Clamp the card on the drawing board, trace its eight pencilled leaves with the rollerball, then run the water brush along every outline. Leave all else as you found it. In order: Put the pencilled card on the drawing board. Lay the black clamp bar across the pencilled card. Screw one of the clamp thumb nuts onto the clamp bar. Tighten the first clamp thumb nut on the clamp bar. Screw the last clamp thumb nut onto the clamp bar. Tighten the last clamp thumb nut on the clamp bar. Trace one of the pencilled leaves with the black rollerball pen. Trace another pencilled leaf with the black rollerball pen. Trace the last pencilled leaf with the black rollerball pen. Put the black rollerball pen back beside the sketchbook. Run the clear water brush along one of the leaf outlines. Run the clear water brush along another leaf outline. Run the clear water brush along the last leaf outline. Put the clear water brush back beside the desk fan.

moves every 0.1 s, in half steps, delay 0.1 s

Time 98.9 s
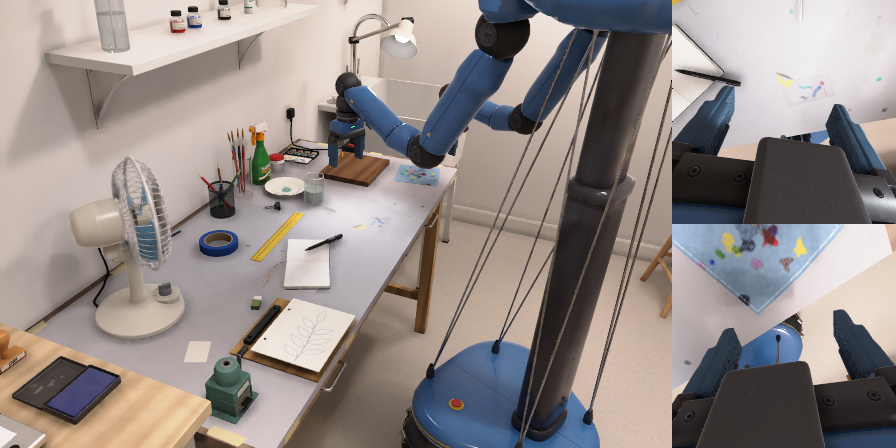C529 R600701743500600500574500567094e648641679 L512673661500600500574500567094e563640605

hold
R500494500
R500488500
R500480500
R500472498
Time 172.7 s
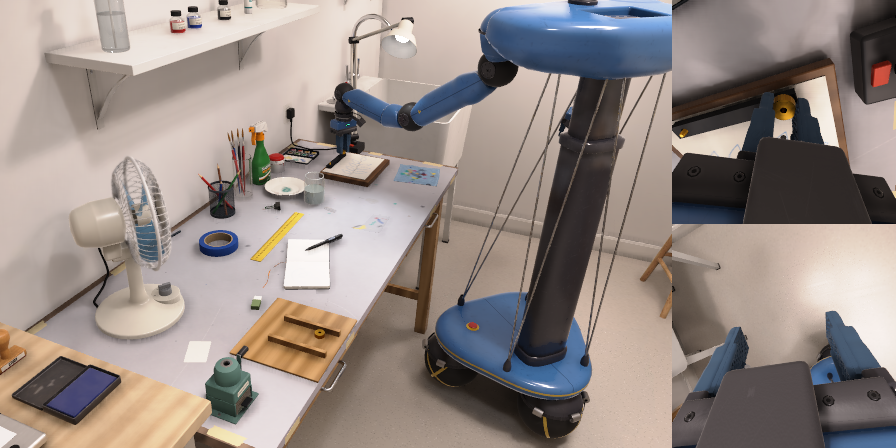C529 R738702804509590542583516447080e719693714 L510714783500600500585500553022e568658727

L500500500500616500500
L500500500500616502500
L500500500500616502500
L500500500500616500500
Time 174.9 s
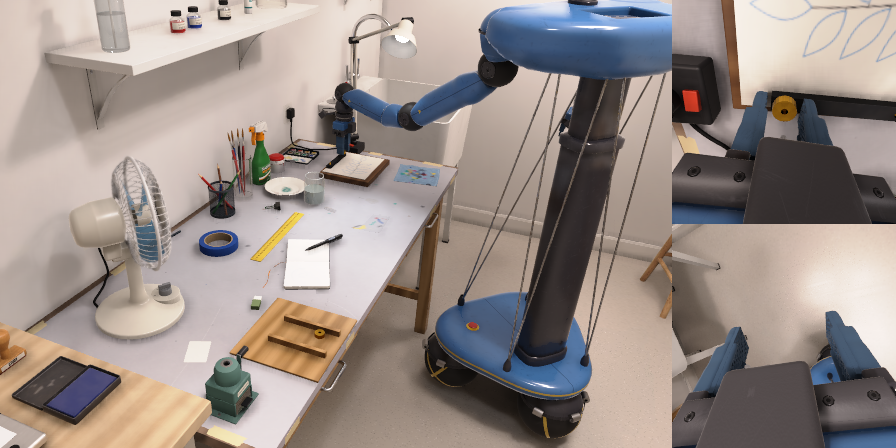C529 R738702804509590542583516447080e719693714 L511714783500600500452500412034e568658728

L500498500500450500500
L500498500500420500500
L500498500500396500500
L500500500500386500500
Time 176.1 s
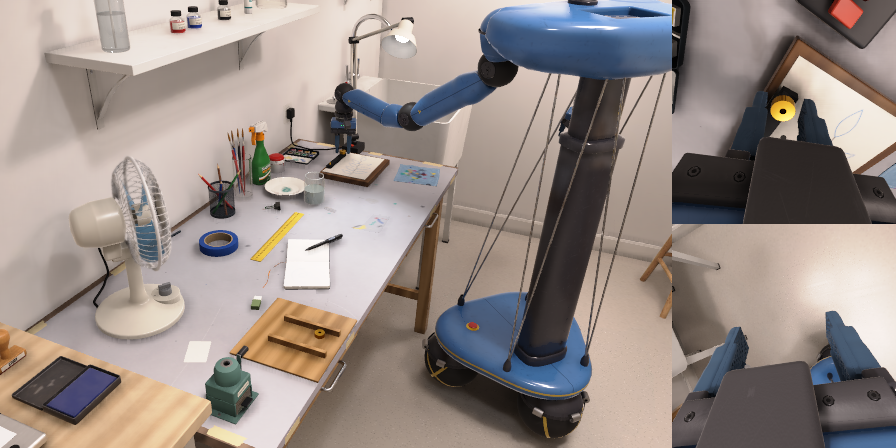C529 R738702804509590542583516447080e719693714 L510714783500600500600500506034e568658727

L500498498500384500500
L500500498500384500500
L500500500500384500500
L500500500500384500500
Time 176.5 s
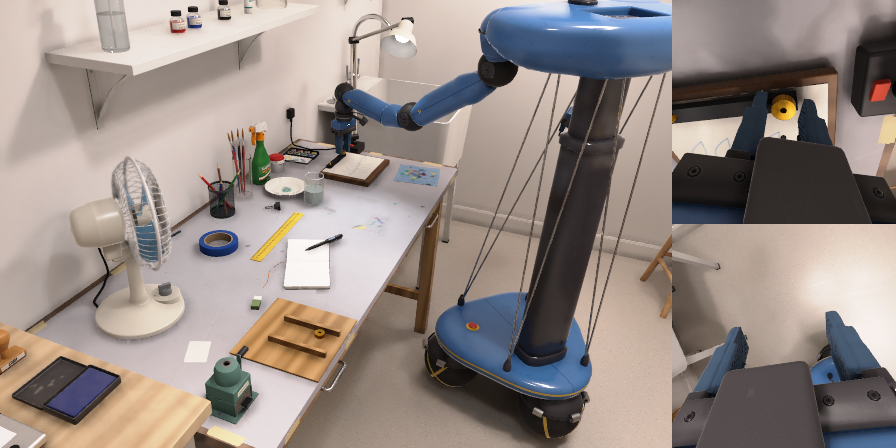C529 R738702804509590542583516447080e719693714 L510714783500600500558500581034e568658727

L500500500500384500500
L500500500500384500500
L500498500500384500500
L500498500500386500500
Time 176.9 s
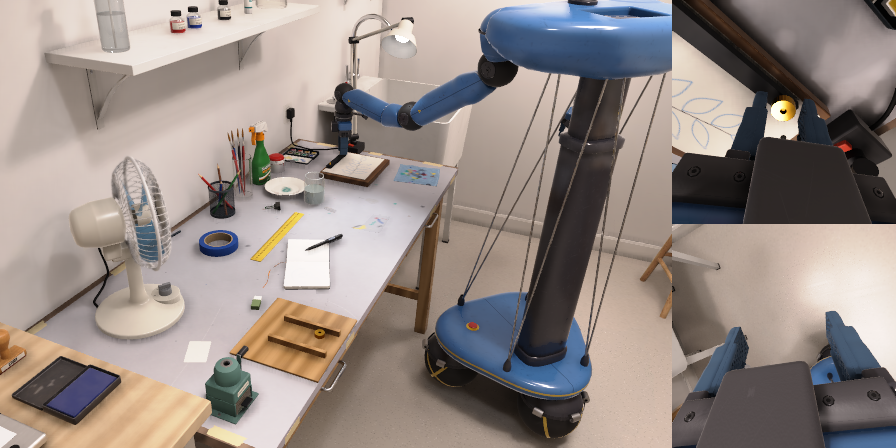C529 R738702804509590542583516447080e719693714 L510714783500600500474500597034e568657728

L500500500500386500500
L500500500500384500500
L500498500500384502500
L500498500500384502500
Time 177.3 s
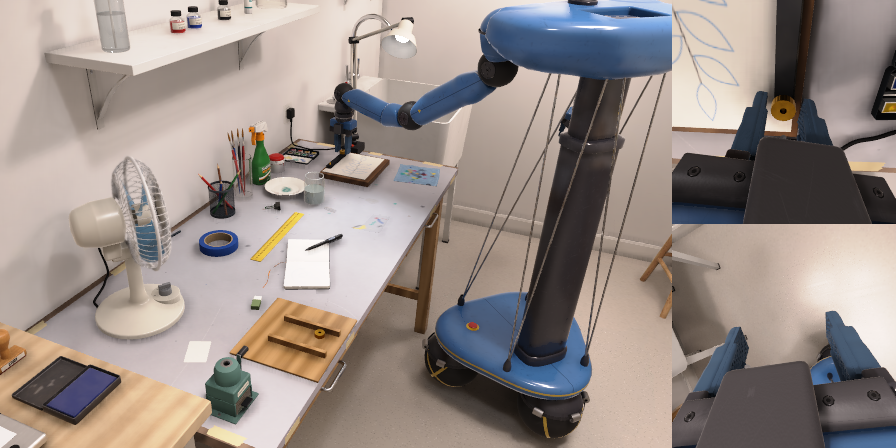C529 R738702804509590542583516447080e719693714 L510714783501600500409501541034e568657728

L502500500500388500467
L502500498500410500500
L500500498500440500500
L500500500500490500500
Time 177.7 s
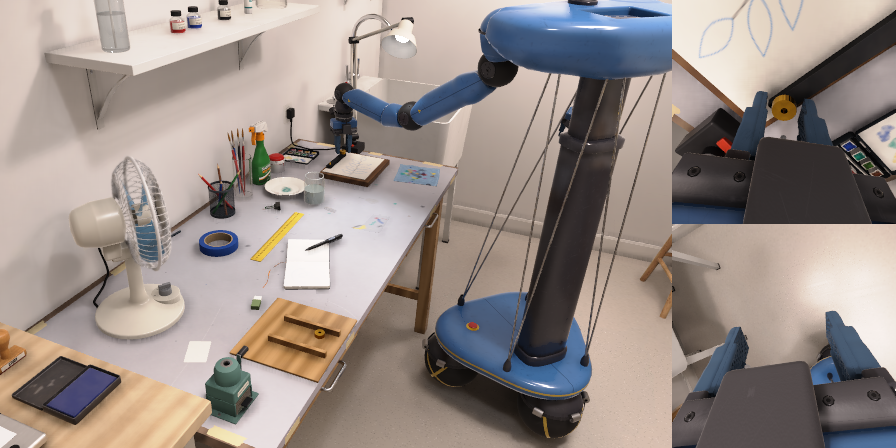C529 R738702804509590542583516447080e719693714 L510714783500600500407500463032e568658728

L500500500500538500500
L500500500502578500500
L500500500500604500500
L500500500500614500500
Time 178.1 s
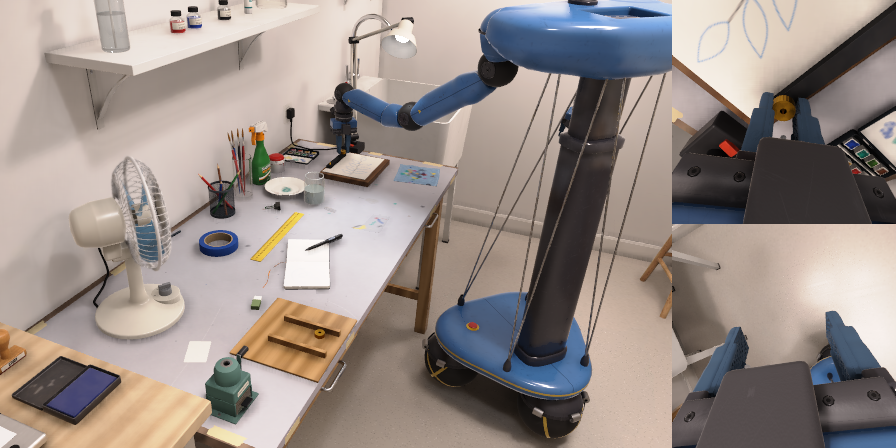C529 R738702804509590542583516447080e719693714 L510714783500600500401500483022e568658727

L500500500500616500500
L500500500500616500500
L500500500500616500500
L500500500500616500500
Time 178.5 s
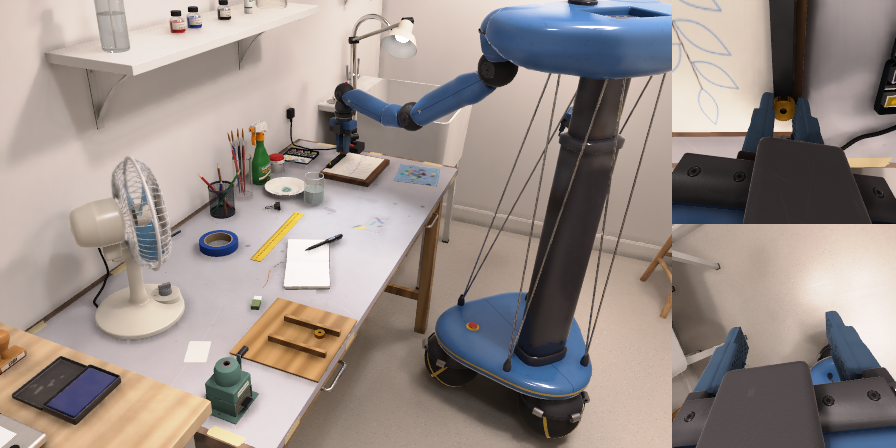C529 R738702804509590542583516447080e719693714 L510714783500600500424500565022e568658727

L500500500500616500500
L500500500500616500500
L502500500500616500500
L502500500500616500500
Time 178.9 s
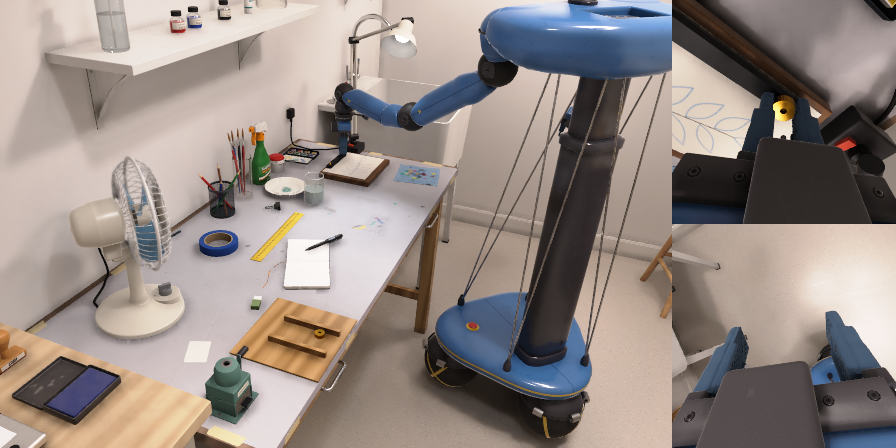C529 R738702804509590542583516447080e719693714 L510714783500600500503500600022e568658727

L502500500500616500500
L500500500500616500500
L500500500500614500500
L500500500500616500500
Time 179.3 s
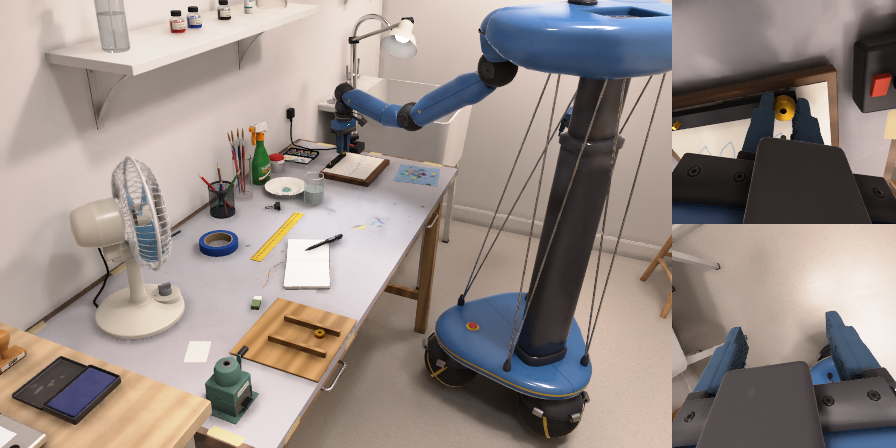C529 R738702804509590542583516447080e719693714 L510714783500600500579500561022e568658727

L500500500500616500500
L500500500500616500500
L500500500500616500500
L500500500500614500500
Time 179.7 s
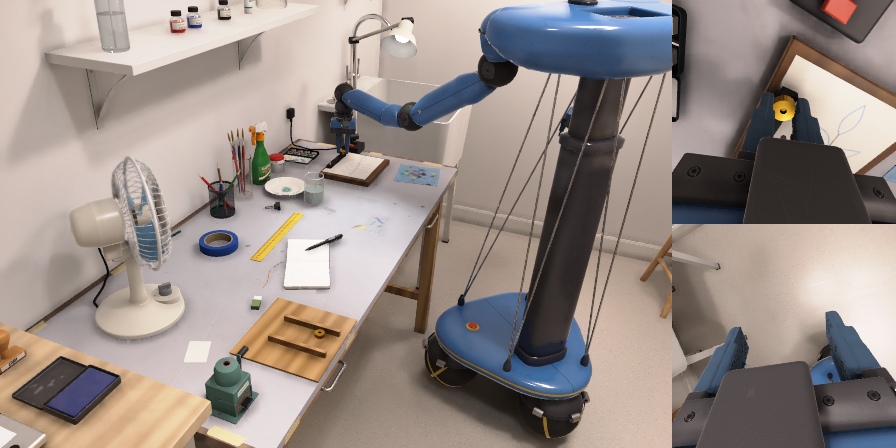C529 R738702804509590542583516447080e719693714 L510714783500600500597500478022e568658727

L500500500500614500500
L500500500500616500500
L500500500500616500500
L500500500500616500500
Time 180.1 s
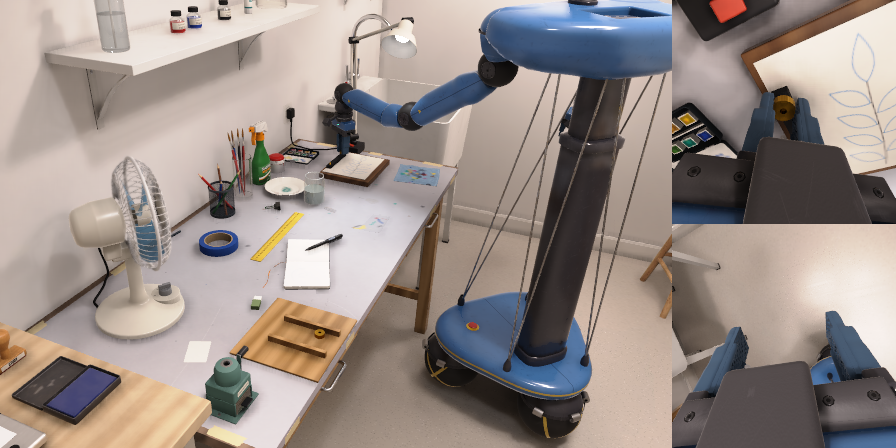C529 R738702804509590542583516447080e719693714 L510714783500600500545500411022e568658728

L500500500500612500500
L500500500500592500500
L500500500500566500500
L500500500500536500500
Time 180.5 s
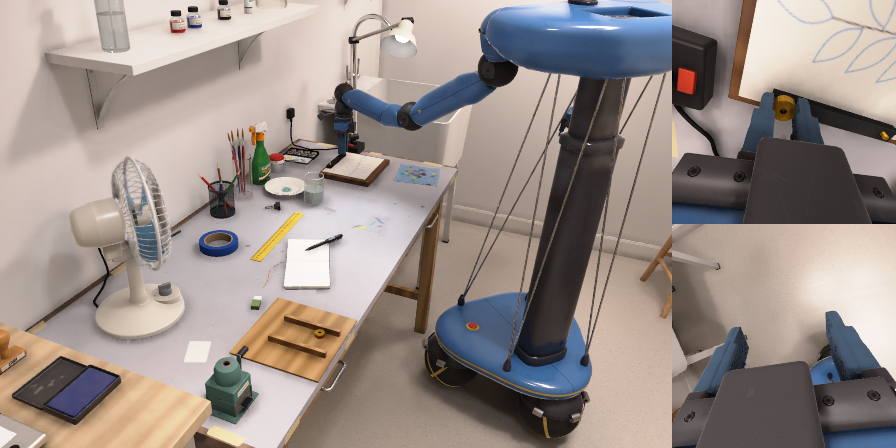C529 R738702804509590542583516447080e719693714 L510714783500600500467500406022e568658728

hold
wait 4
L500502500
hold
hold
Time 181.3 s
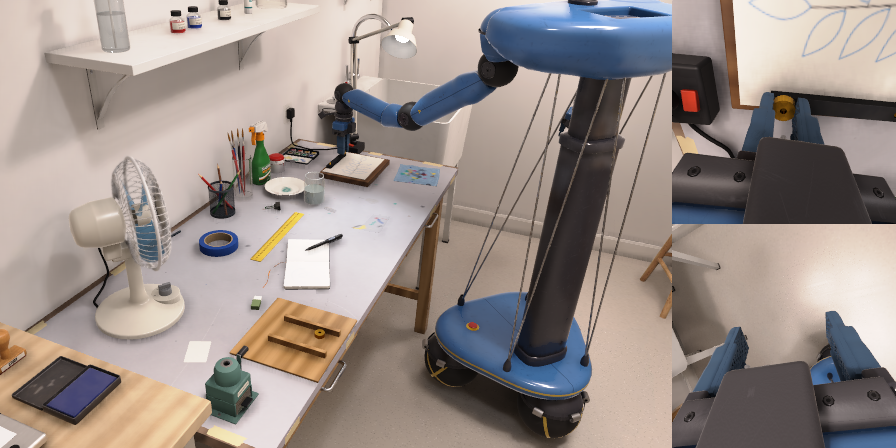C529 R738702804509590543583516447080e719693714 L510714783500600500452500412022e568658728

L500502500500500500512
hold
hold
hold
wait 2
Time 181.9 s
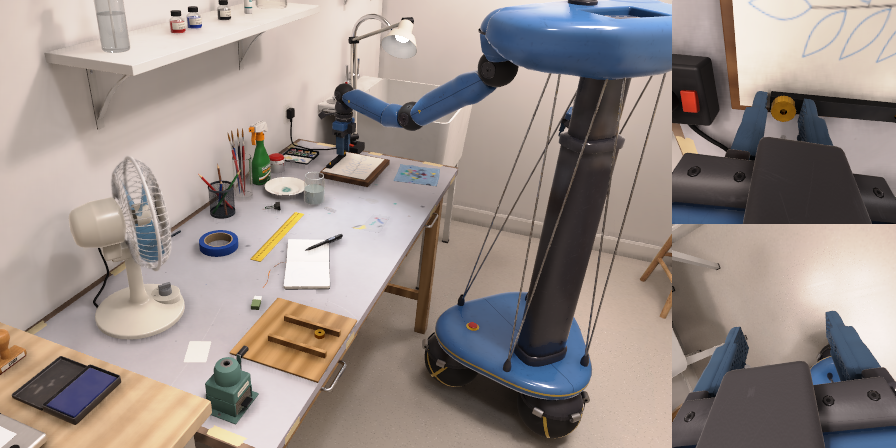C529 R738702804509590542583516447080e719693714 L510715783500600500452500412034e568658728

hold
hold
L500500500500488500500
L500500500500468500500
L500498500500442500500
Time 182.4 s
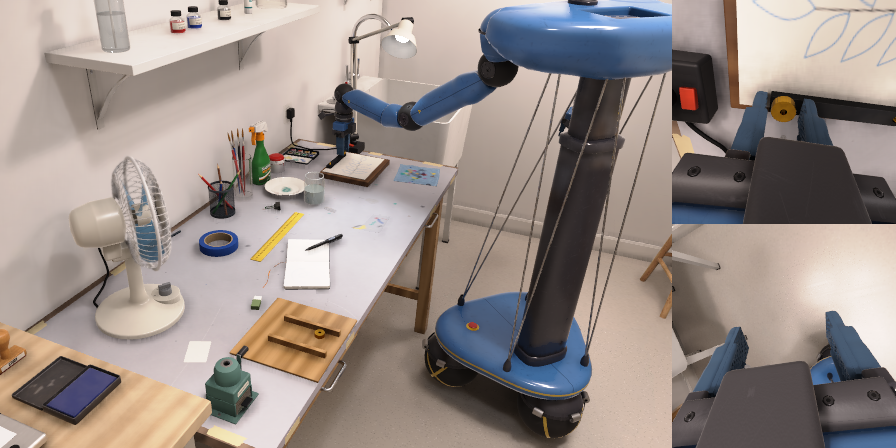C529 R738702804509590542583516447080e719693714 L510715783500600500459500409034e568658728

L500498500500416500500
L500500500500402500500
L500500500500398500500
L500500500500398500500
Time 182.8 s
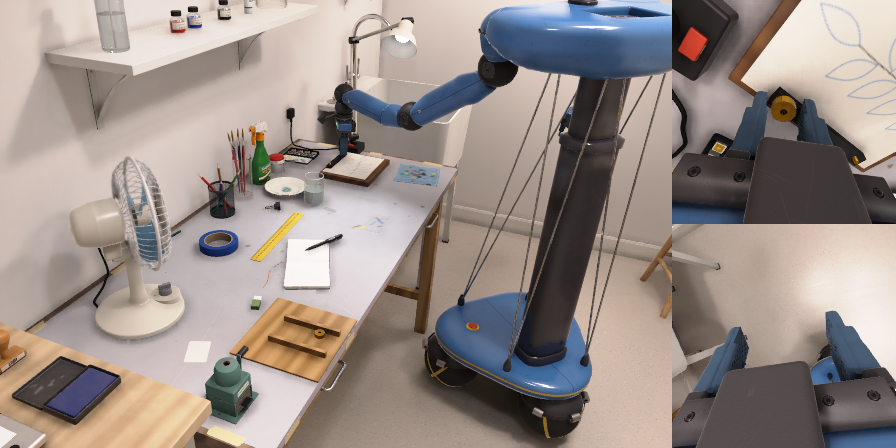C529 R738702804509590542583516447080e719693714 L510715783500600500522500402034e568658728

L500500498500398500500
L500498498500398500500
L500498500500398500500
L500500500500398500500
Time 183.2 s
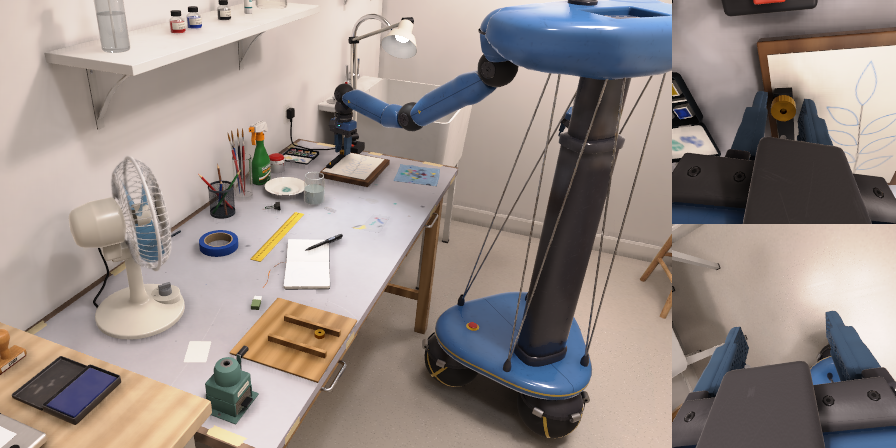C529 R738702804509590542583516447080e719693714 L510715783500600500584500446034e568658727

L500500500500398500500
L500500500500396500500
L500500500500396500500
L502500500500398500500
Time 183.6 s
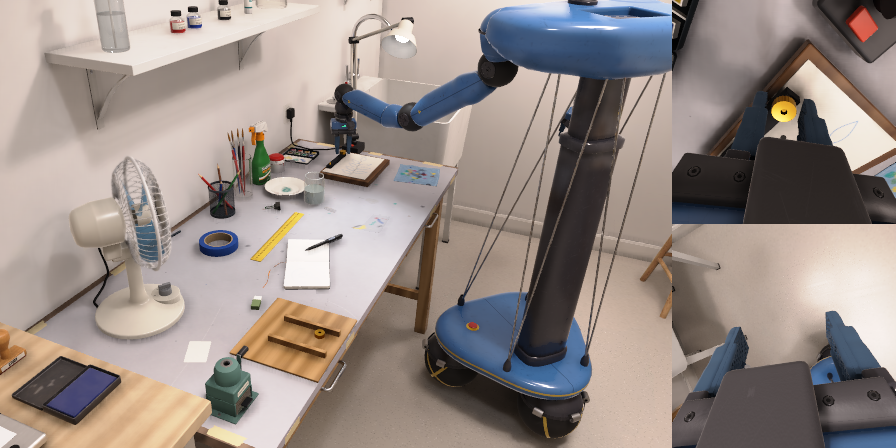C529 R738702804509590542583516447080e719693714 L510715783500600500598500522034e568658727

L502498500500398500500
L500498500500398500500
L500498500500398500500
L500500500500398500500
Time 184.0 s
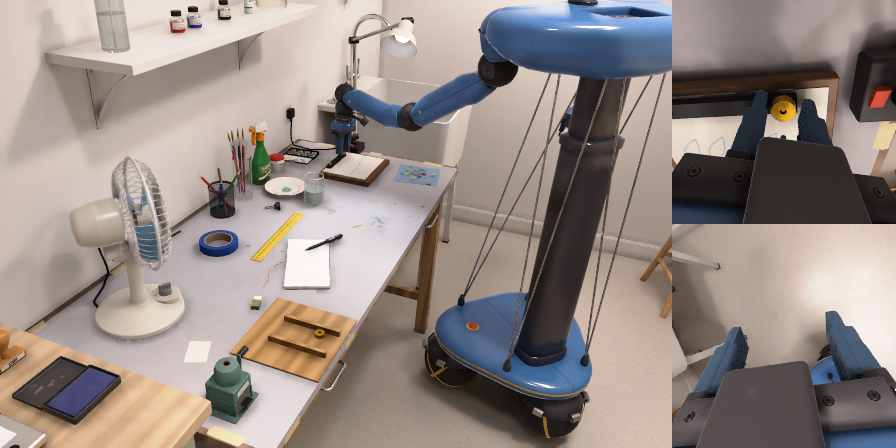C529 R738702804509590542583516447080e719693714 L510715783500600500554500584034e568658727

L500500500500398500500
L500500500500398500500
L500498498500396500500
L500498498502398500500
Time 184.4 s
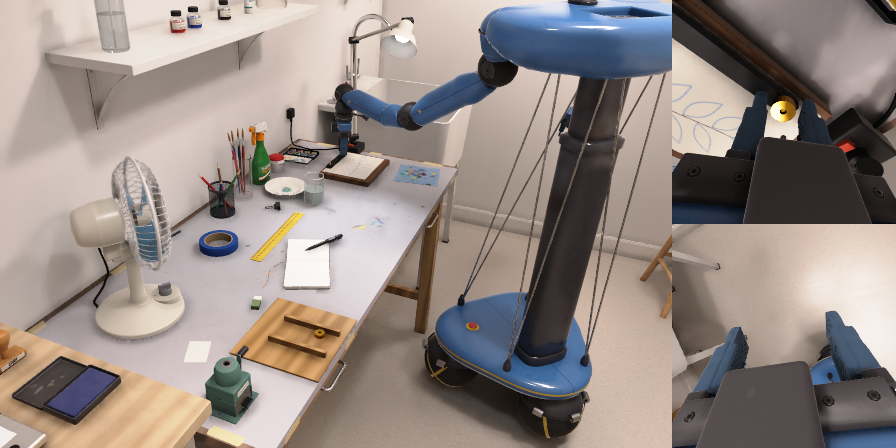C529 R738702804509590542583516447080e719693714 L510715783500600499479500598034e568658728

L500500500502398500500
L500500500500398500500
L500500500500398500500
L500500500500408500467
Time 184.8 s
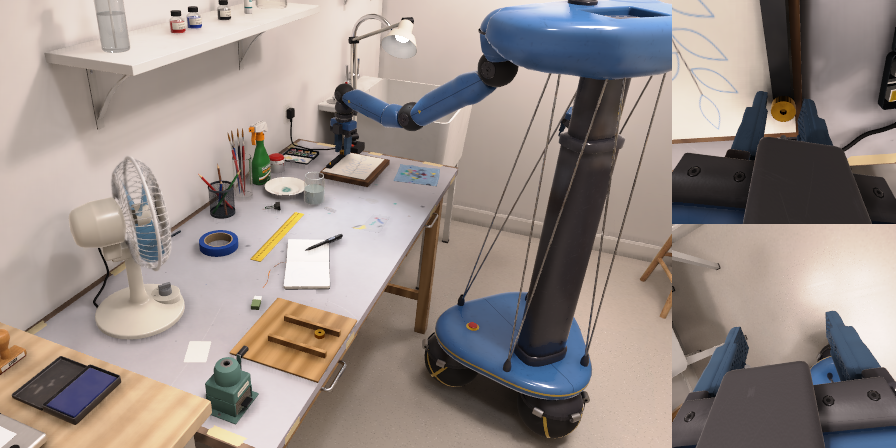C529 R738702804509590542583516447080e719693714 L510715783500600500416500555034e568658727

L500500500500430500500
L500498500
L502498500500514500500
L500498500500554500500
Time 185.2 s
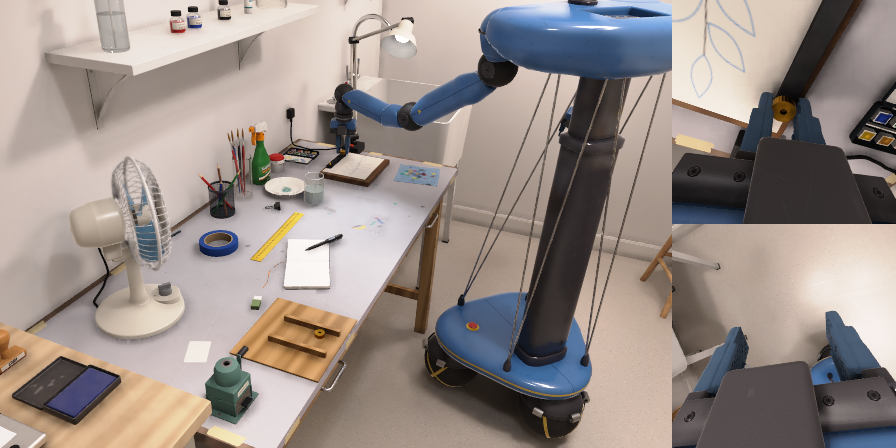C529 R738702804509590542583516447080e719693714 L510715783500600500402500519023e568658728

L500498500500584500500
L500498500500598500500
L500498500500602500500
L500498500500602500500
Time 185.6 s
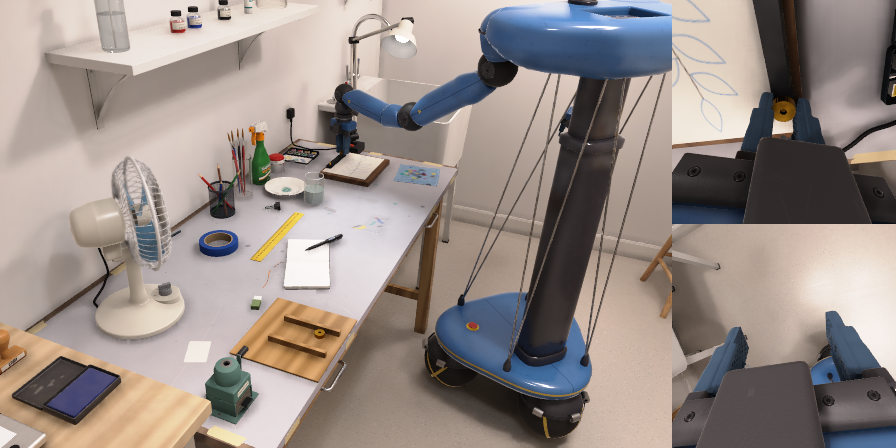C529 R738702804509590542583516447080e719693714 L510715783500600500433500574023e568658728

L500498500500602500500
L500498500500602500500
L500498500500602500500
L500498500500604500500
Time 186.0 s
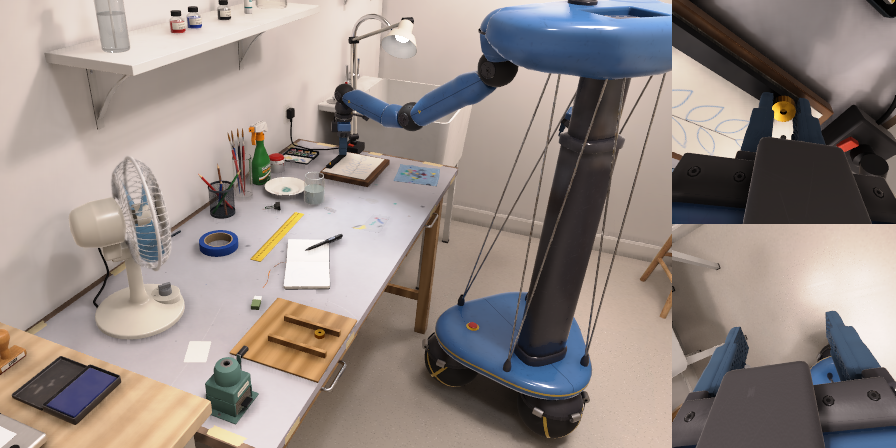C529 R738702804509590542583516447080e719693714 L510715783500600500504500600023e568658727

L500498500500604500500
L500498500500602500500
L500498500500602500500
L500498500500602500500
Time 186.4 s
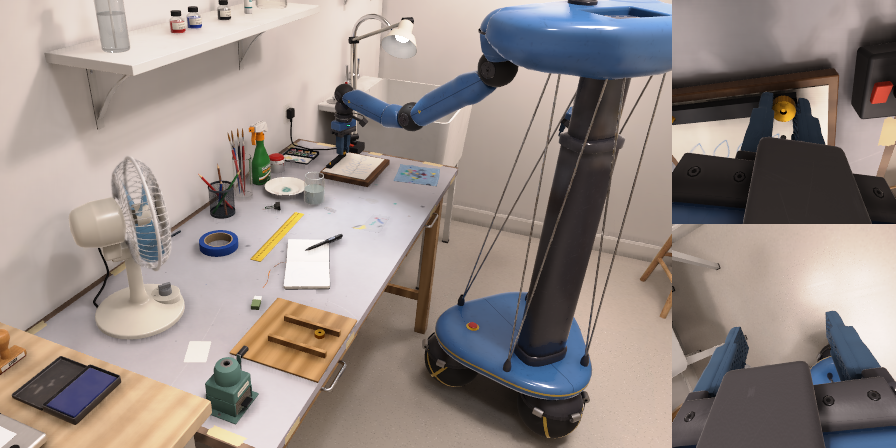C529 R738702804509590542583516447080e719693714 L510715783500600500574500568023e568658727

L500498500500602500500
L500498500500604500500
L500498500500604500500
L500498498500602500500
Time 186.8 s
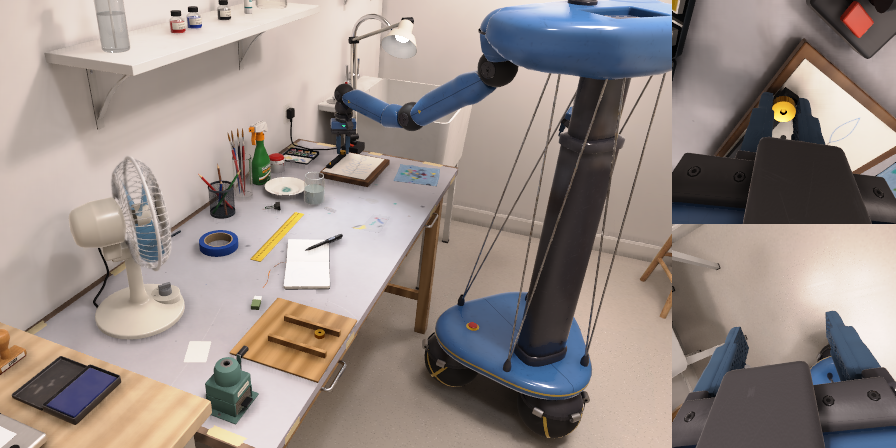C529 R738702804509590542583516447080e719693714 L510715783500600500600500496023e568658727

L500498498500602500500
L500498500500604500500
L500498500500606500500
L500500500500606500500
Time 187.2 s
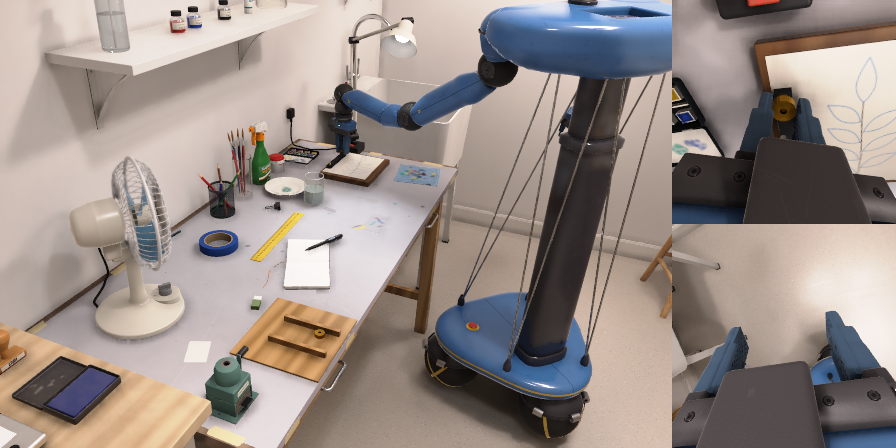C529 R738702804509590542583516447080e719693714 L510715783500600500569500427024e568658728

L500500500500604500500
L502500500500604500500
L502500500502604500500
L500500500502592500500
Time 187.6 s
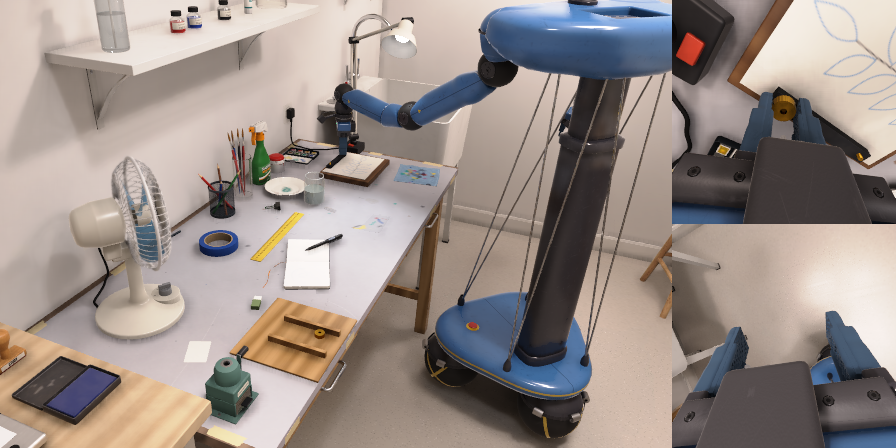C529 R738702804509590542583516447080e719693714 L510715783500600500497500400024e568657728

L500500500500570500500
L500500500500544500500
L500500500500520500500
hold
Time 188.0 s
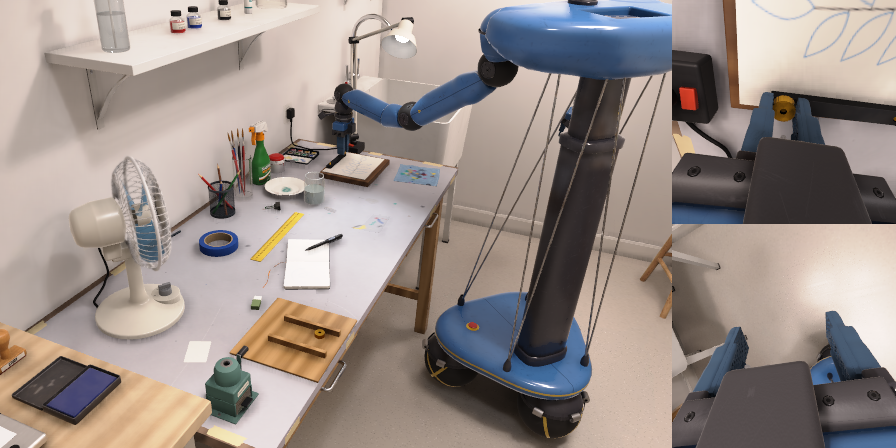C529 R738702804509590542583516447080e719693714 L510715783500600500454500411022e568658728

hold
L500500500500502500511
hold
hold
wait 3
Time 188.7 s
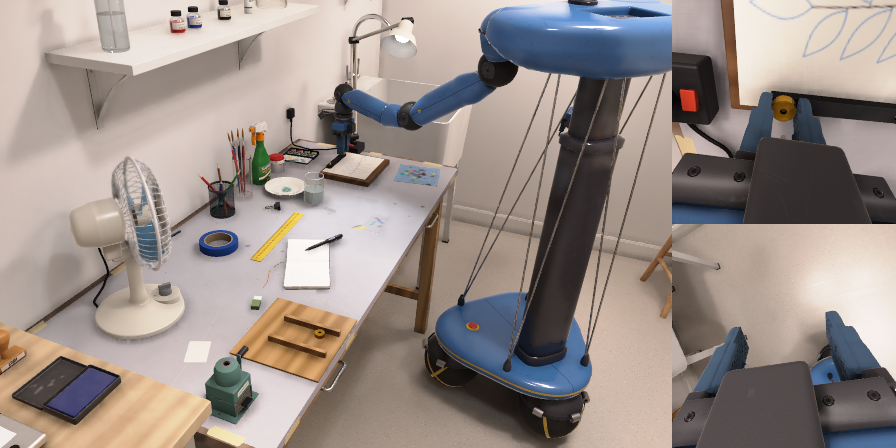C529 R738702804509590542583516447080e719693714 L510715783500600500453500412032e568657728

L500498500
L502490498
L500478498
L500460500
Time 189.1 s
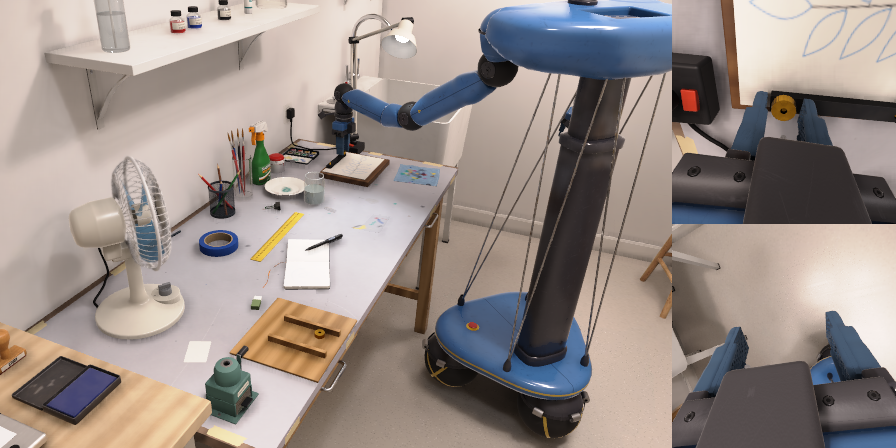C529 R738702804509590542583516447080e719693714 L510714783500600500453500412033e568658728

L500440500
L500428500
L500426500
L500442500
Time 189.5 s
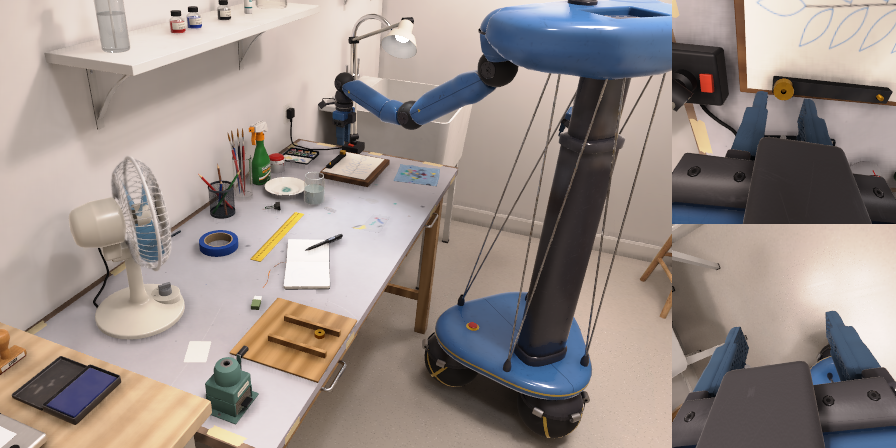C529 R738702804509590542583516447080e719693714 L510702783500600500453500412033e567656728

L500464500
L500484500
hold
hold
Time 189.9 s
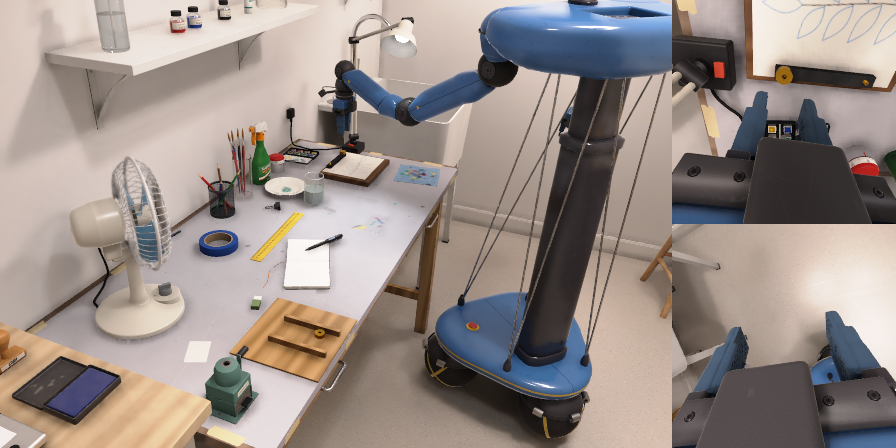C529 R738702804509590542583516447080e719693714 L510693783500600500453500412033e566654729

hold
B498503507
B493509520
B487515535
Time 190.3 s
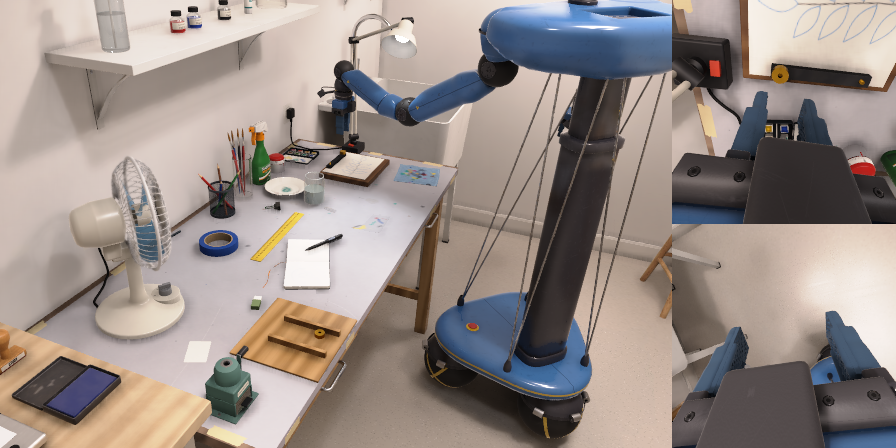C529 R736702804508590542584516449080e718693714 L509693780500600500454500411033e565654728

B482521547
B478525557
B475528565
B474530569
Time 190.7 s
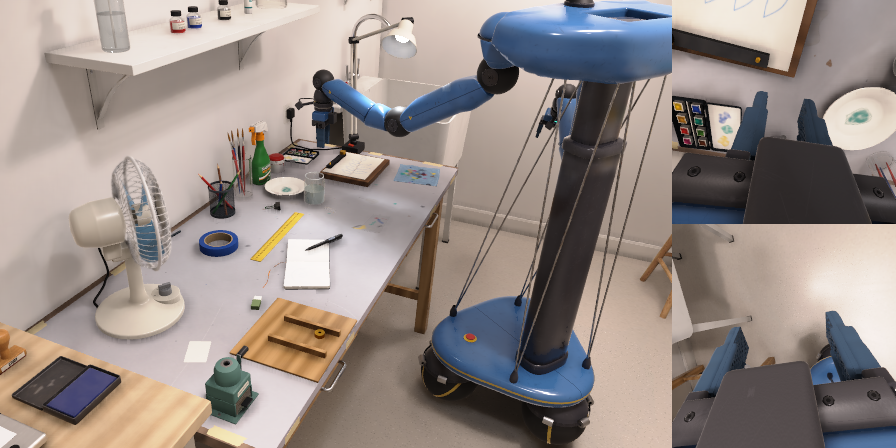C529 R710702800502590543591516462080e708693709 L489694741501600500468500405033e555654702

B473530571
B473529570
B475528567
B478525560
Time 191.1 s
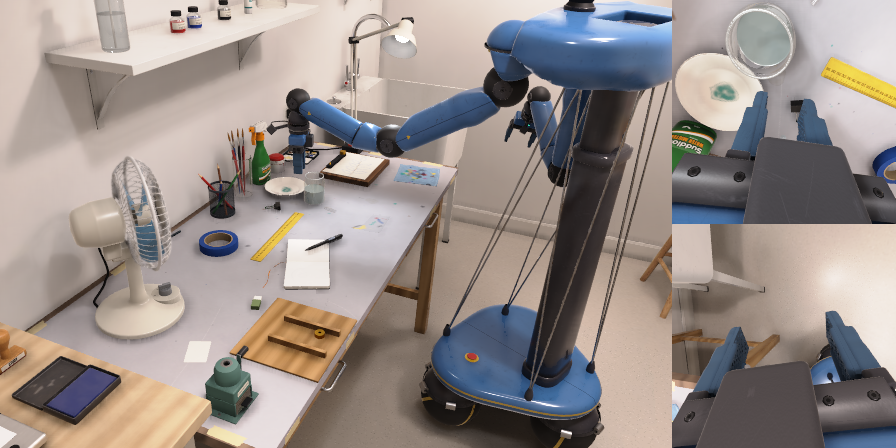C529 R676702787493590543597516483080e694693698 L473694682501600500490500401033e546654659

B482521550
B486516537
B491511524
B497504511
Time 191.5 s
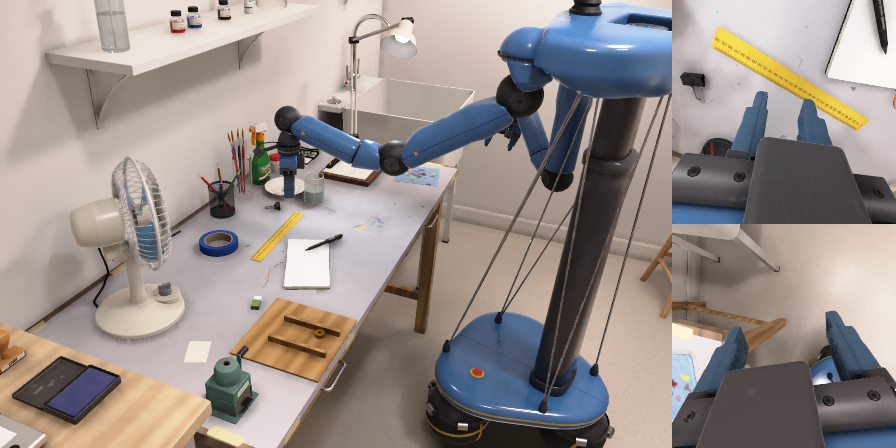C529 R657701775487590542599516496080e686693689 L470693643501600501504501400033e545654627

hold
hold
hold
hold
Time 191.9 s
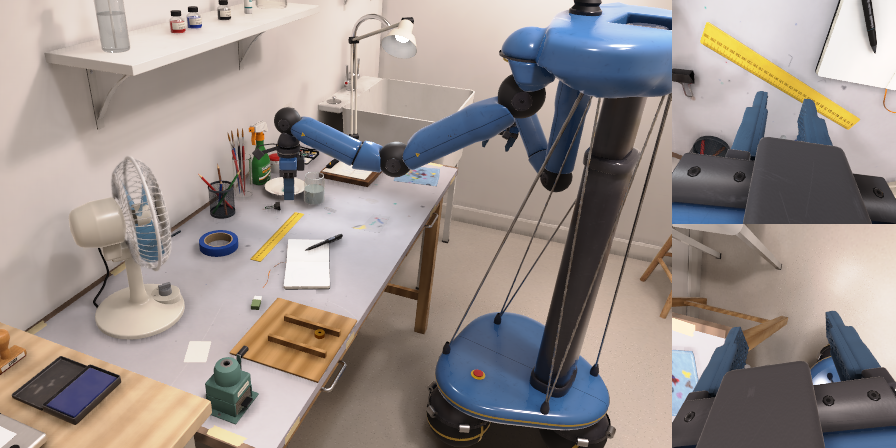C529 R655702776486590541599516497080e685693688 L470693641500600500505500400033e545654623

hold
hold
hold
hold
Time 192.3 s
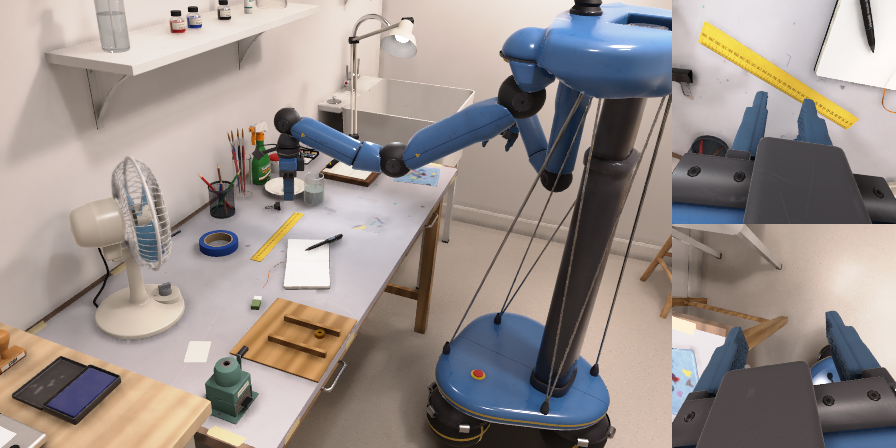C529 R655702775486590541599516498080e685693688 L470693640500600500505500400033e545654623

hold
L502500490504496504500
L503500478508488508500
L507500462510474512500
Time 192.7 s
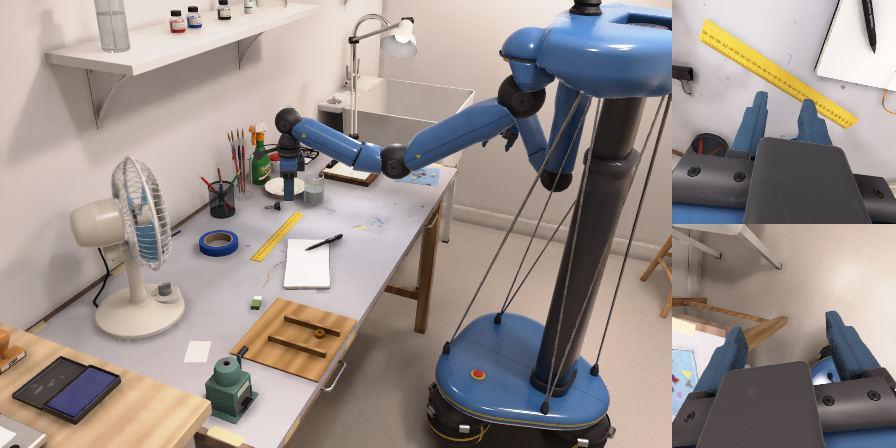C529 R655702775486590541599516497080e685693688 L470693639498600502507502400033e546655622

L508500450512460512500
L510504442516446510500
L510504438518436507500
L512506436518432505500
